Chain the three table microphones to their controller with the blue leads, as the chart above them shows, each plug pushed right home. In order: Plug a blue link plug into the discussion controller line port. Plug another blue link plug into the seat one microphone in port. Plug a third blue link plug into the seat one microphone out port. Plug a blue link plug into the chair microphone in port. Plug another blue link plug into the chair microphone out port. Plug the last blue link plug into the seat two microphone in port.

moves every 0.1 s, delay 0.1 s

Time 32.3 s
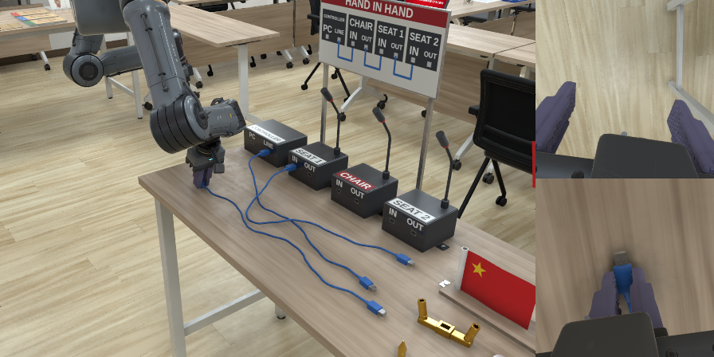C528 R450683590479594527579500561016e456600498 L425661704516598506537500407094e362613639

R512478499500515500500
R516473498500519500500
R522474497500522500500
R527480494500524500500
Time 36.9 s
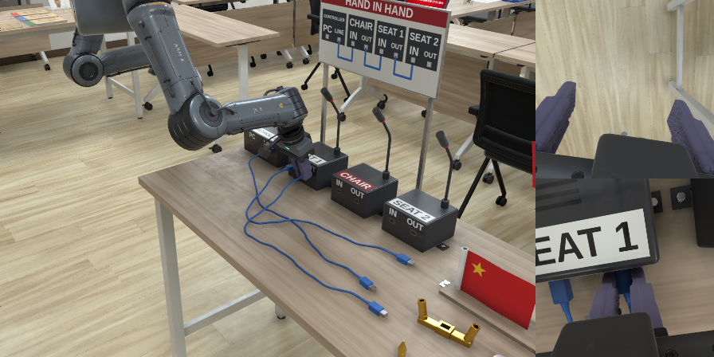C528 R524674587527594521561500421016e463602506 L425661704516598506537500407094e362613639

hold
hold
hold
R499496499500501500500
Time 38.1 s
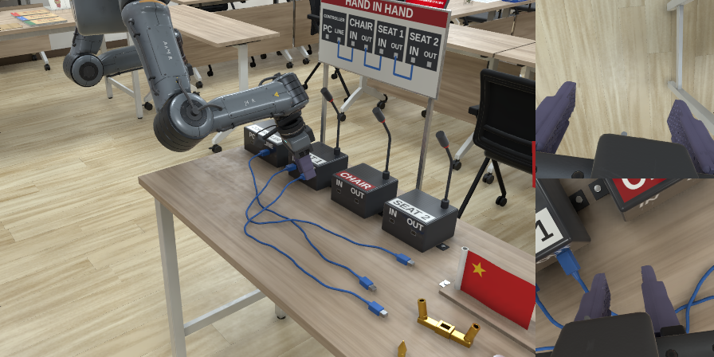C528 R525663565532594510529500404034e457598496 L425661704517598506537500407094e362613639

R514503450499524500500
R514503450500524500500
R514503450500524500500
R514502450499524500500e498495493
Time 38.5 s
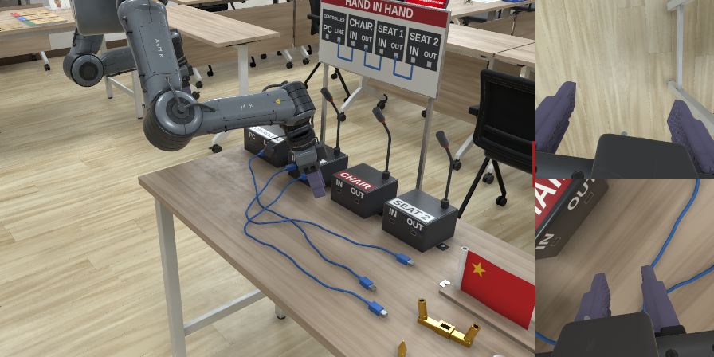C528 R533665541533594496488500401034e453595491 L425661704516598506537500407094e362613639

R514503450499524500500
R514503450500524499500
R513503451500524500500
R512502451500524500500
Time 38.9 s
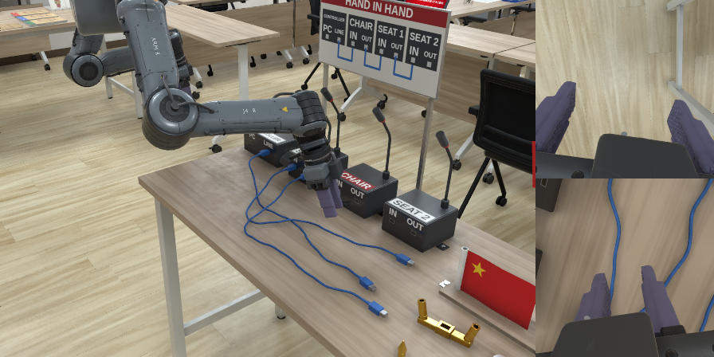C528 R539666518530594484453500412034e453594490 L425661704517598506537500407094e362613639

R513502451499524500500
R512503452499523500500
R512502455500522500500
R510502461500519500500e513496501
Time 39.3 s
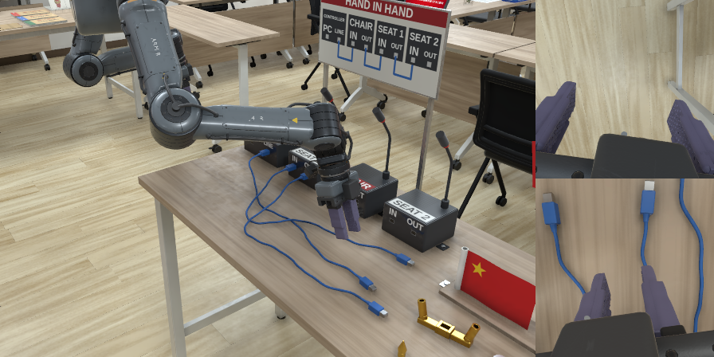C528 R544667500523594476428500431034e456594491 L425661704516598506537500407094e362613639

R508501472499514500500
R505500482499509500500
hold
R500500499
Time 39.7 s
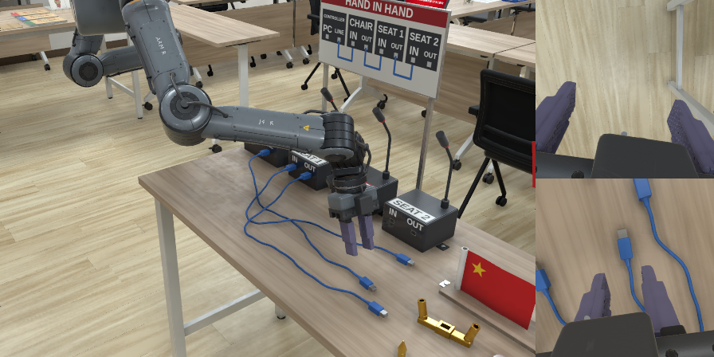C528 R548668487517594471414500449034e461593492 L425661704516598506537500407094e362613639

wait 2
R500500500
R500501500
R501507497
R503514495500500499500
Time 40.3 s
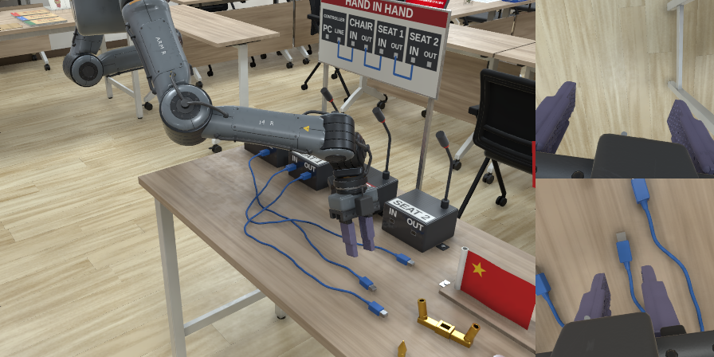C528 R548668486517594471414500450034e461593492 L425661704516598506537500407094e362613639

R504523492
R505530490500499500500
R505527491
R504520493
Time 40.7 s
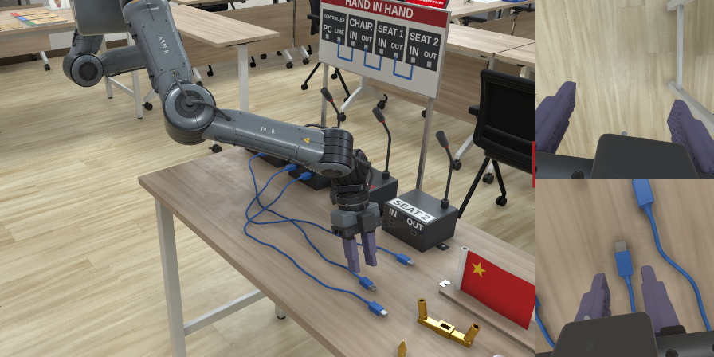C528 R550679482517594471414500449034e464593493 L425661704516598506537500407094e362613639

R502511496
hold
R500500500500500499500
R500500500500500499466
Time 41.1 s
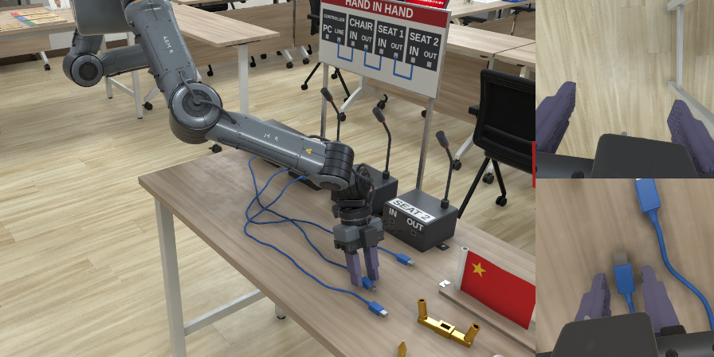C528 R551683481517594471414500449034e464593494 L425661704516598506537500407094e362613639

hold
hold
hold
hold
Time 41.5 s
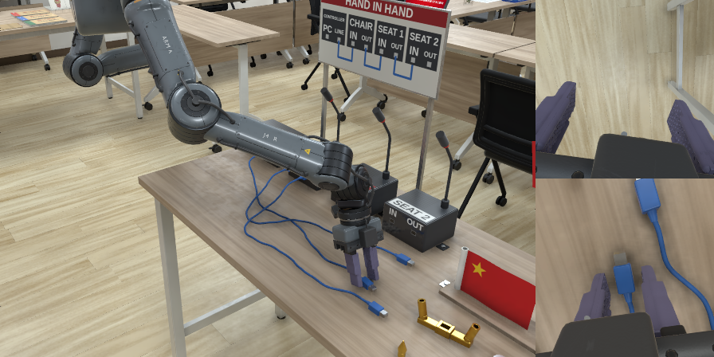C528 R551683481518594471414501449028e464593494 L425661704516598506537500407094e362613639

hold
hold
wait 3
R501500501
hold
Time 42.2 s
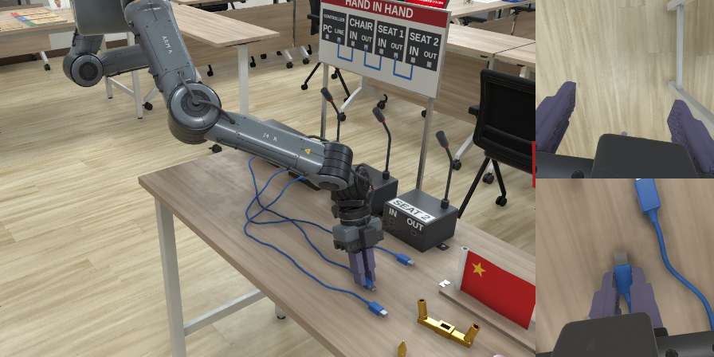C528 R551683481518594471414501449016e464593494 L425661704516598506537500407094e362613639

hold
hold
R499493503500496500500
R499485506500491500500
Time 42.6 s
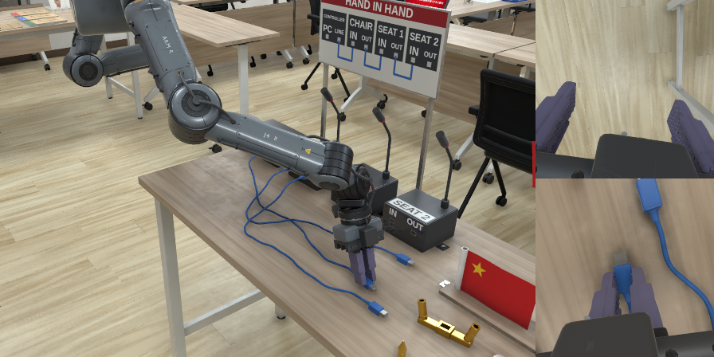C528 R551682482519594471415501447016e463593493 L425661704516598506537500407094e362613639

R499476510500486500500
R498471515500482501500e491487483
R496472521500479501500
R494476526500477500500
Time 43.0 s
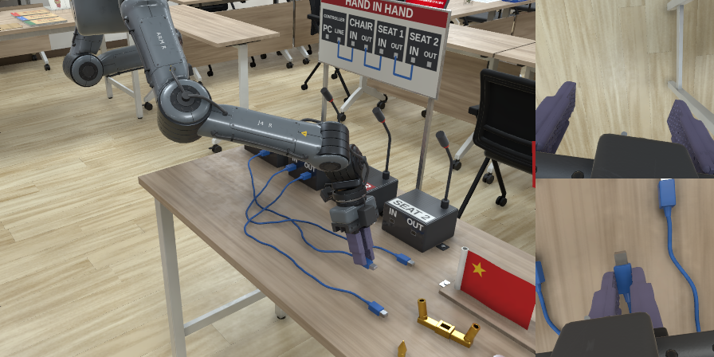C528 R550670489526594477432500427016e459588486 L425661704516598506537500407094e362613639

R491484532500477500500
R490490537500477501500
R489497541500476501500
R488501542501476500500
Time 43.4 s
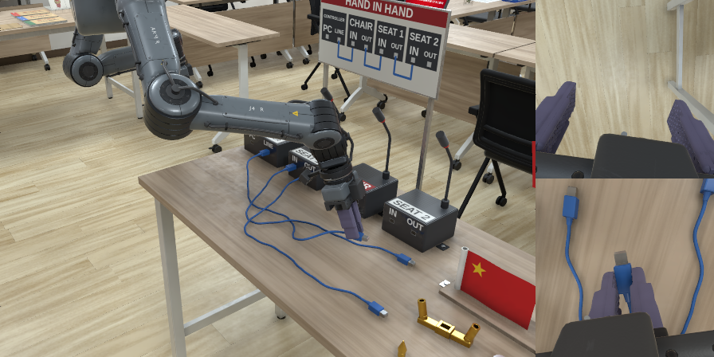C528 R546665502531594485458500409016e456585482 L425661704516598506537500407094e362613639

R487503543501477500500
R486503544500477500500
R486503544500477500500
R487503543501477500500
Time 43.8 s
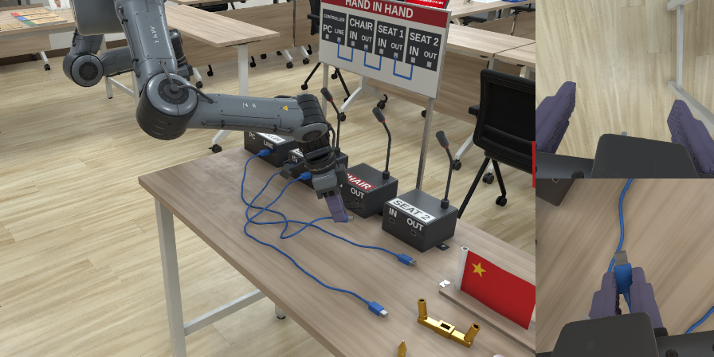C528 R540666521535594497492500400016e454585481 L425661704516598506537500407094e362613639

R486503543501477500500
R487503544500477500500
R490505543500477500500
R494508541500477500500
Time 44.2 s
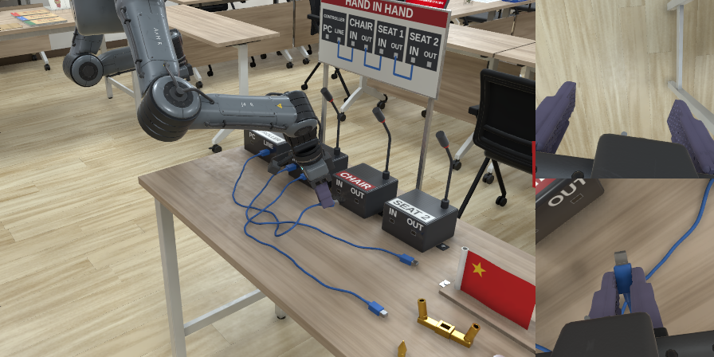C528 R534668540533594509527500404016e455586483 L425661704516598506537500407094e362613639

R500510537500479500500
R505512532500481500500
R507510523500485500500
R505508515501490500500
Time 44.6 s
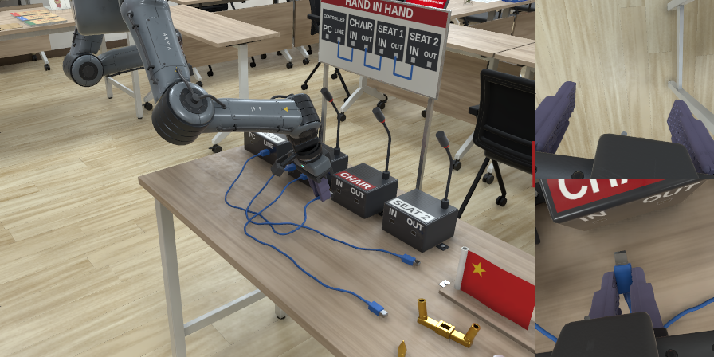C528 R534673556529594519557499418016e461592491 L425661704516598506537500407094e362613639

R502504507
R501501502500499500500
hold
R500500499
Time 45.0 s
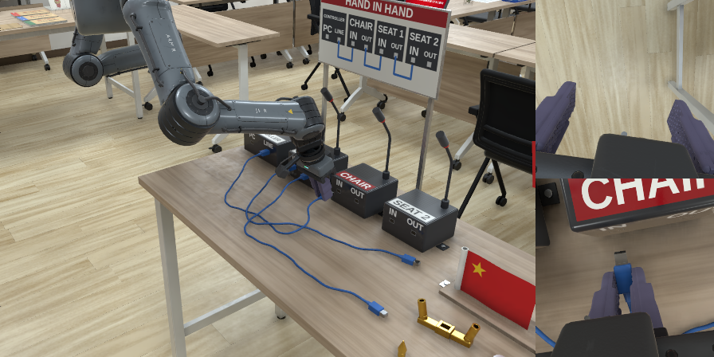C528 R535674558528594521561500421016e462593492 L425661704516598506537500407094e362613639

hold
hold
hold
R505500504500499501500
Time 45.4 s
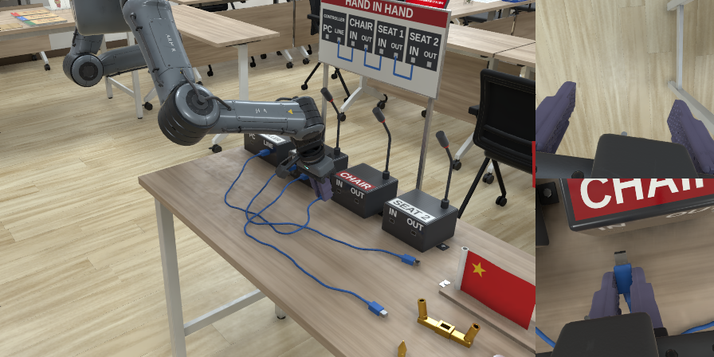C528 R535674558528594521561500421016e462593492 L425661704516598506537500407094e362613639

R510500507500498501500
R511500508
R510500507
R509500506
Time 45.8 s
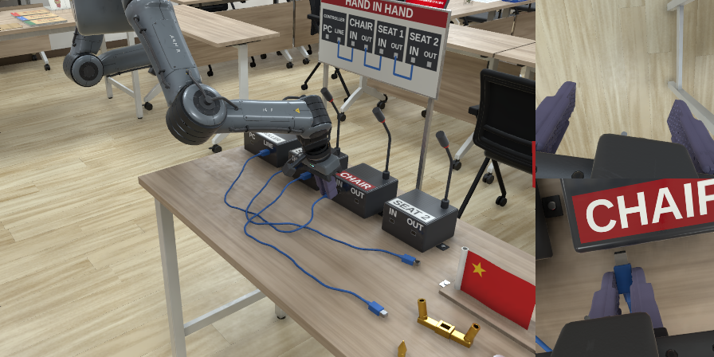C528 R539674561526594522562500422016e465594496 L425661704516598506537500407094e362613639

R509499507
R510500508
R511500508
R510500508
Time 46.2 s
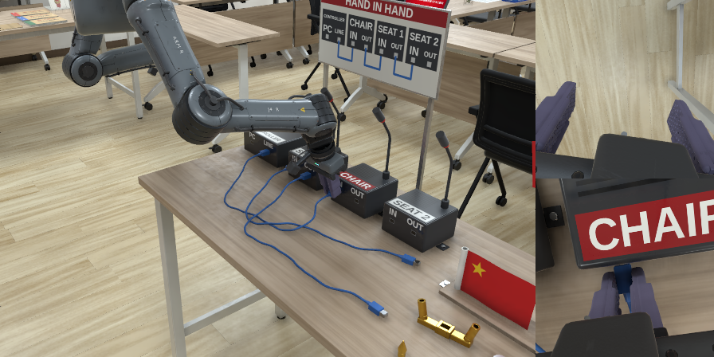C528 R541674562526594521562500422016e467595499 L425662703516598506537500407094e362613639

R508500506
R502500502
R498500499
R497500498
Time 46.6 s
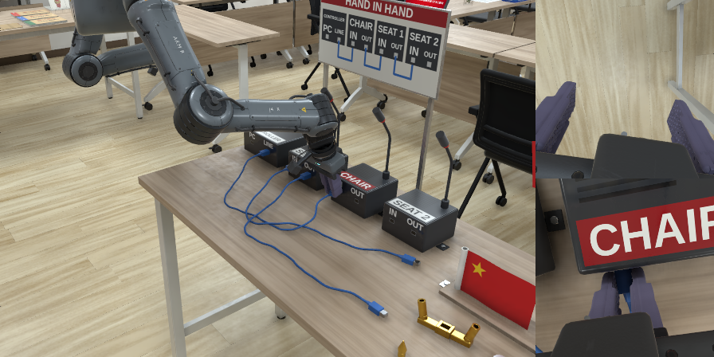C528 R542674563526594521562500422016e468595499 L425661704516598506537500407094e362613639

hold
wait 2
R499500499500500500500
hold
R499500499
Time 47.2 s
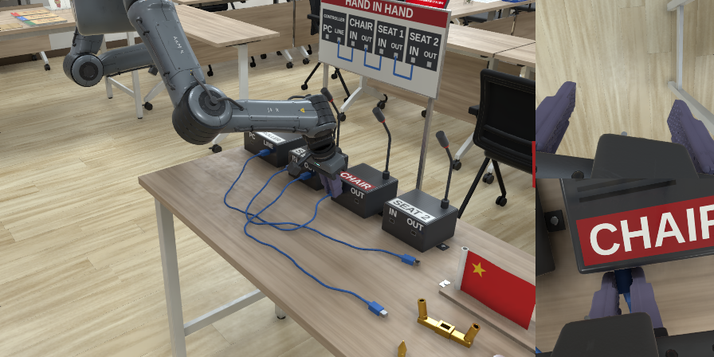C528 R542674563527594522562500422016e467595498 L425661704516598506537500407094e362613639

hold
R500500500
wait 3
R500500499500500500518
hold
hold
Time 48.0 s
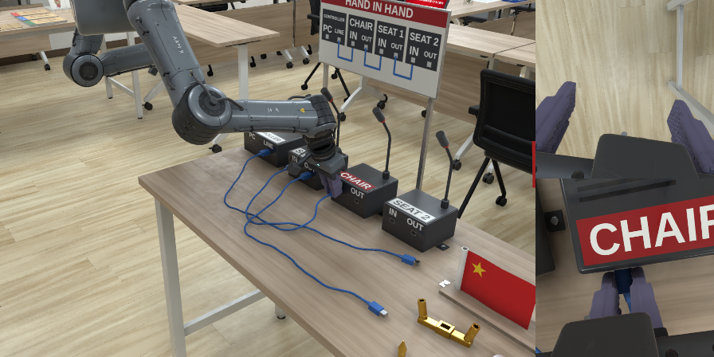C528 R542674563527594522562500422016e467595498 L425661704516598506537500407094e362613639

hold
hold
hold
R499498500
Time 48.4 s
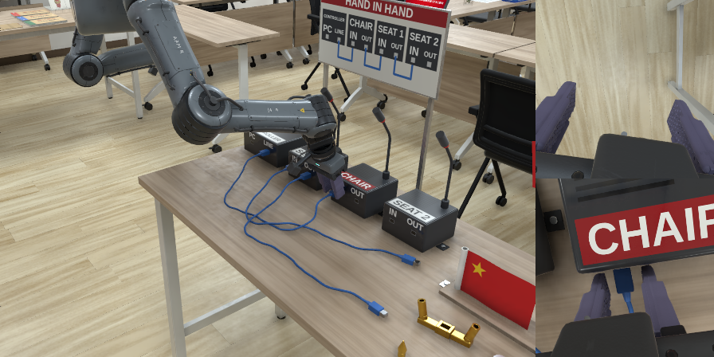C528 R542674563527594522562500422034e467595498 L425661704516598506537500407094e362613639

R495489497500501501500
R494480490499504501500
R499474479499511501500
R506476471499518502500
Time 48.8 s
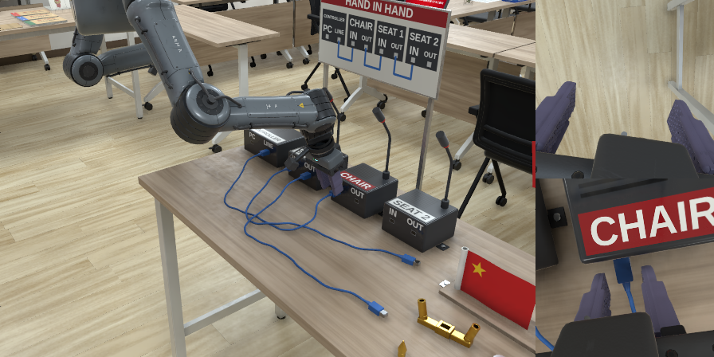C528 R540668559527594520558500419034e466592494 L425661704516598506537500407094e362613639

R515487466499522503500
R523498464499523503500
R525502464499524503500
R525503463499524503500
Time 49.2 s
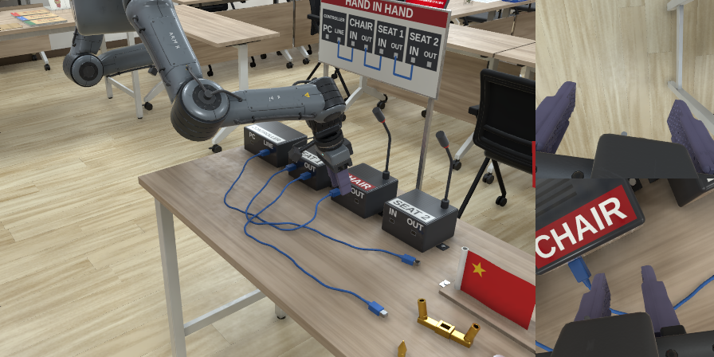C528 R548664544528596509528501404034e468591494 L425661704516598506537500407094e362613639

R524503463499524502500
R524503463499524502500
R524503463500524503500
R524503464500524503500
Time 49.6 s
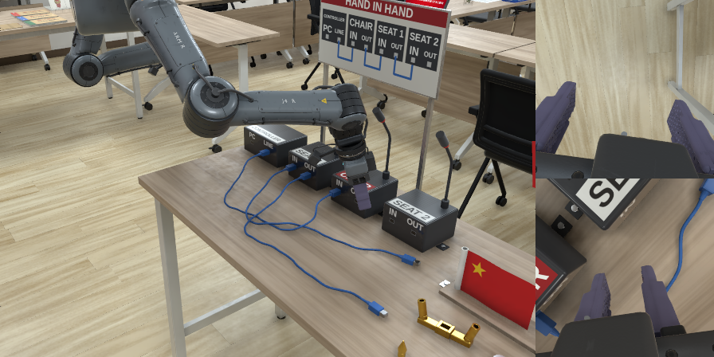C528 R559665528525597498492500400034e474590498 L425661704516598506537500407094e362613639

R524503464500524502500
R523503465500524502500
R522503466501522502500
R521502470501520502500
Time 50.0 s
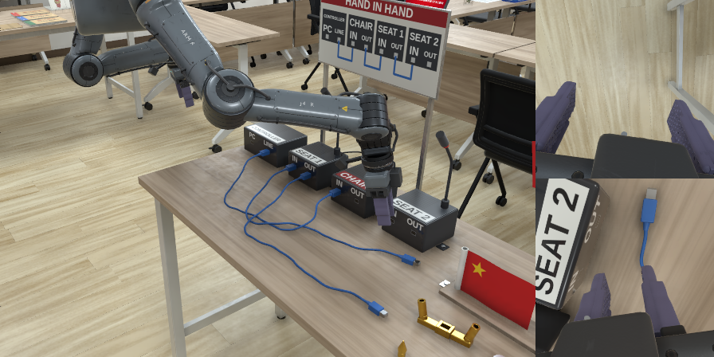C528 R569667513519598491456500410034e484587505 L425661704516598506537500407094e362613639

R515501478500515502500
R509501486500510501500
R504501493
hold
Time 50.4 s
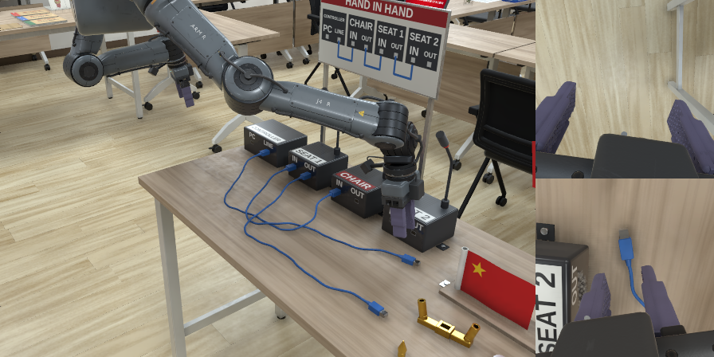C528 R575667504515598489439500421034e490583509 L425661704516598506537500407094e362613639

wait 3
R500500499
hold
R500500499
hold
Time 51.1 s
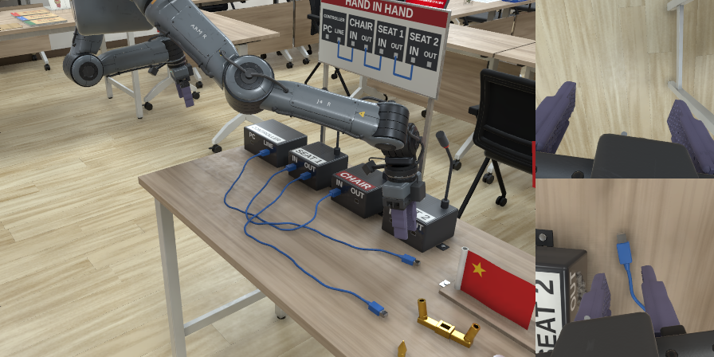C528 R575667504515598488439500421034e490583508 L425661704516598506537500407094e362613639

hold
R500501500
R501508499
R502517498500501500500
R504526497
R506531497
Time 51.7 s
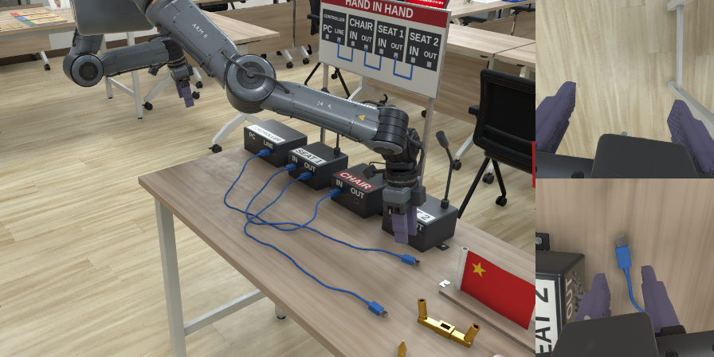C528 R576671503515598488439500421034e491583510 L425661704516598506537500407094e362613639

R505526497
R503518498
R502510499
hold
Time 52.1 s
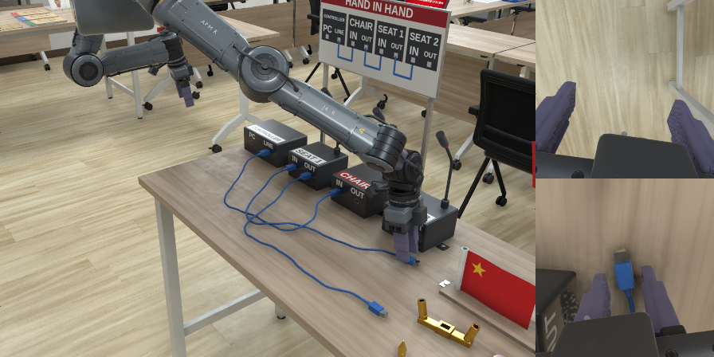C528 R577682502515598489438500421034e498580520 L425661704516598506537500407094e362613639

hold
R500500500500501499466
hold
R499500500500500500500
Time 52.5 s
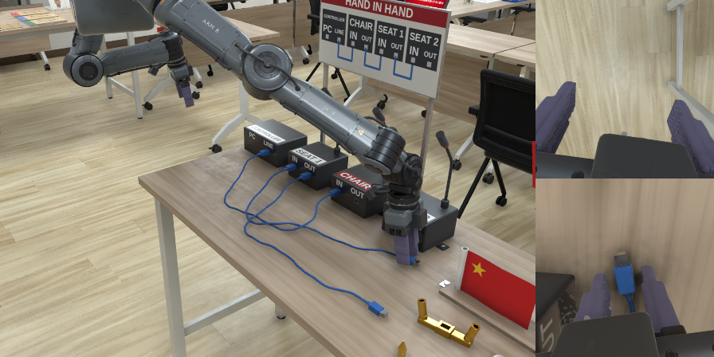C528 R578683502516598488438500422034e497581519 L425661704516598506537500407094e362613639

R500500500
hold
hold
hold
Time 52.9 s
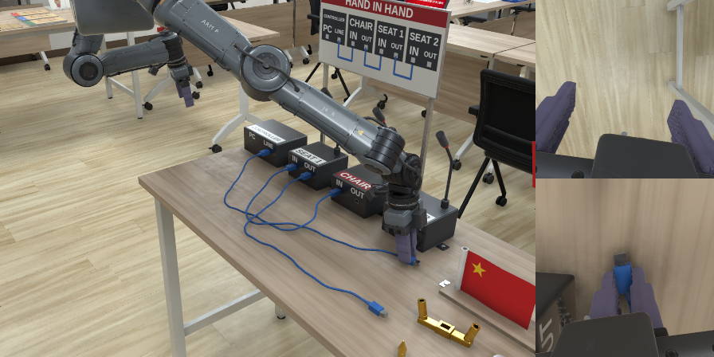C528 R578683502515598488438500422016e497581519 L425661704516598506537500407094e362613639

hold
R497494500500496500500
R492487501500491500500
R486481501500486500500
R481478505500482500500
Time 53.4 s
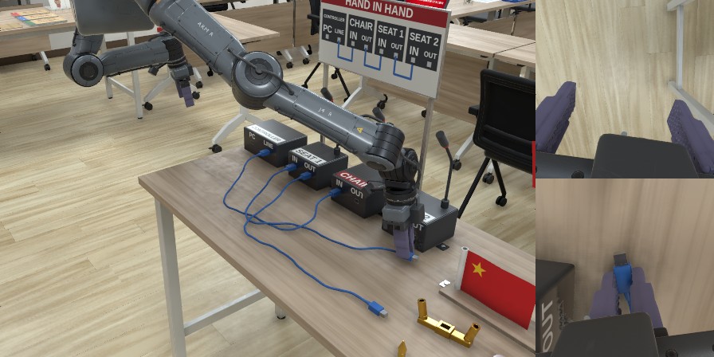C528 R575679502517598489445500416016e493583514 L425661704516598506537500407094e362613639

R478479511500479501500
R476483517501477501500
R475490524501476501500e480499477
R474495528500477501500
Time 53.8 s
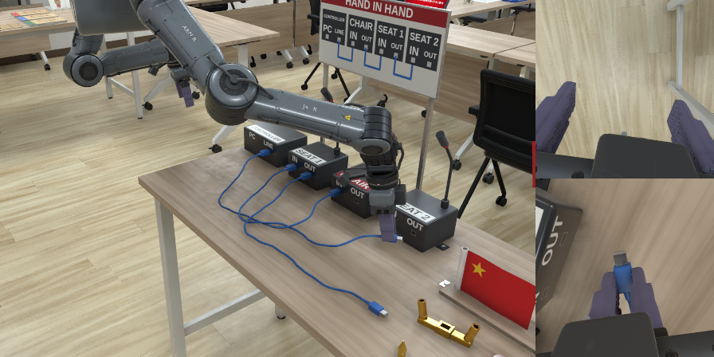C528 R564671509519598496479500402016e479585498 L425661704516598506537500407094e362613639

R474499532500477500500
R474501534501476500500
R474502534501477501500
R475501533500477501500
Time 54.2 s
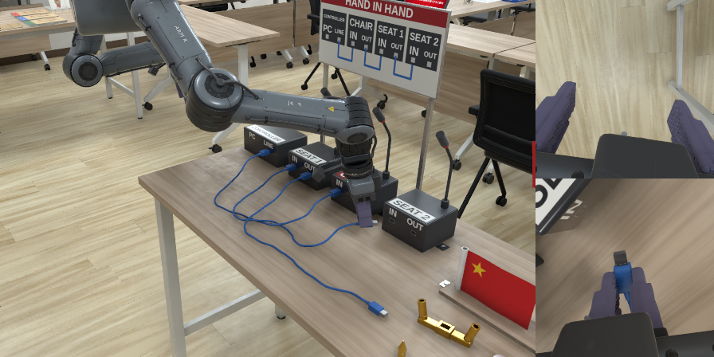C528 R554671522519598502510500401016e474586493 L425661704516598506537500407094e362613639

R476502533500477500500
R479503533500477500500
R488505532500479500500
R498505529501481500500
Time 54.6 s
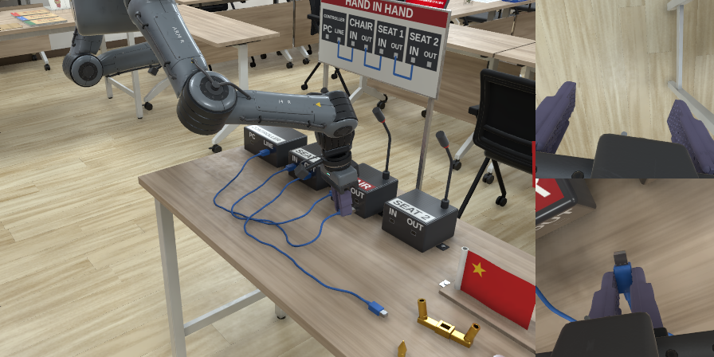C528 R544672538517598508547499412016e471587492 L425661704516598506537500407094e362613639

R504505522501486500500
R505504514500490500500
R503502507
hold
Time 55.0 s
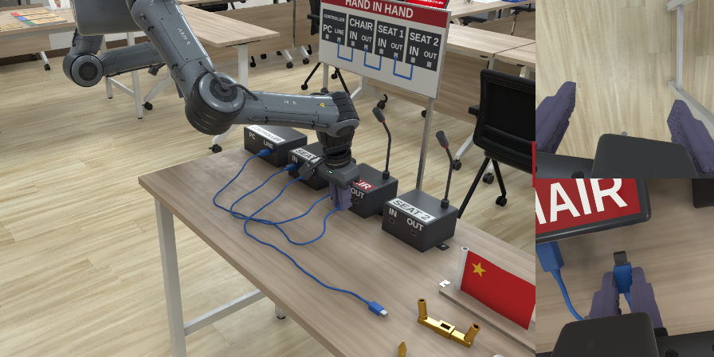C528 R545674545516598512560500420016e474589496 L425661704516598506537500407094e362613639

hold
hold
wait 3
R505501504500499501500
R509501507
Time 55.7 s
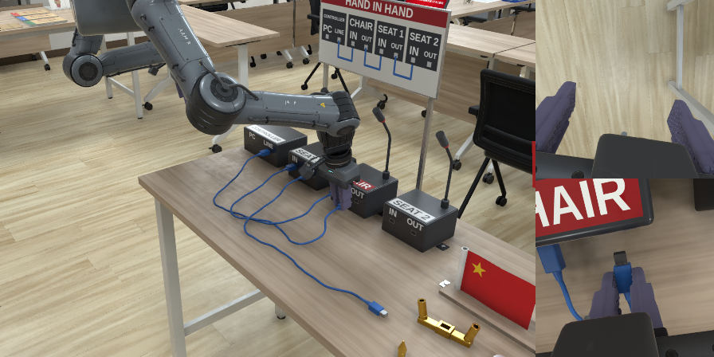C528 R545674545515598512560500420016e475589497 L425661704516598506537500407094e362613639

R511500509
R510500507
R509500507
R509500506
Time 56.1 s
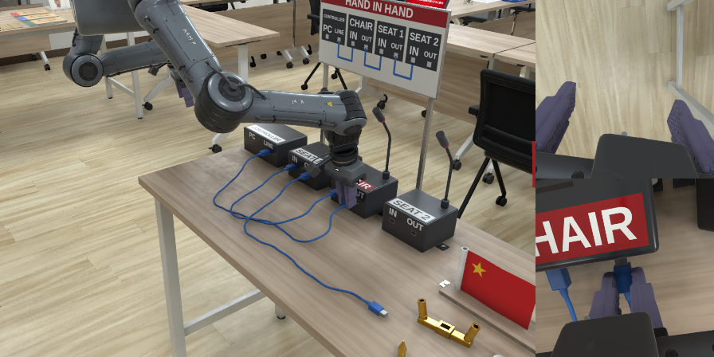C528 R550674548514598512561500421016e479590502 L425661704516598506537500407094e362613639

R511499508
R511500509
R511500508
R507500506
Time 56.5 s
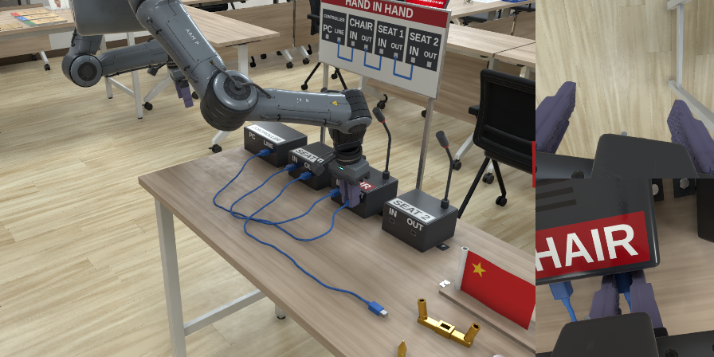C528 R552674550513599511561500421016e481590505 L425662703516598506537500407094e362613639

R503500502
R499500499
R498500499
hold
